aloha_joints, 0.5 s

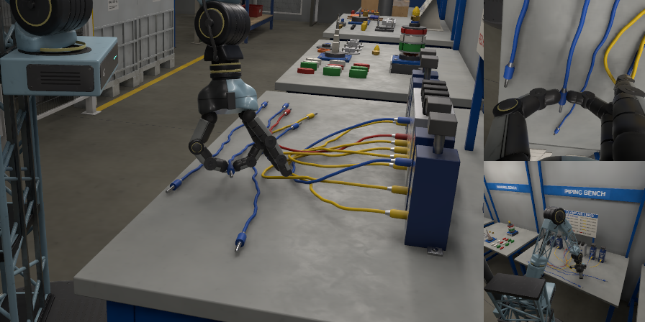R joints 24 29 -13 134 -2 7 -37, 449 -319 885, 8 -19 -98, 100 7 6, 8, tips 0 -18 158, 30 103 173, 0 13 160, -30 101 174. Torso joints 522. Base. Camera 368 -1426 1293, 9 94 -33, 100 -8 4
[0.417, 0.500, -0.234, 2.346, -0.030, 0.130, -0.649, 0.05, 0.000, -0.018, 0.158, 0.030, 0.103, 0.173, 0.000, 0.013, 0.160, -0.030, 0.101, 0.174, 0.522, 0.000, 0.000, 0.000]

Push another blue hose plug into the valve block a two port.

[0.440, 0.453, -0.215, 2.349, -0.052, 0.164, -0.684, 0.00, 0.000, -0.010, 0.154, 0.030, 0.108, 0.170, 0.000, 0.000, 0.153, -0.030, 0.096, 0.176, 0.522, 0.000, 0.000, 0.000]
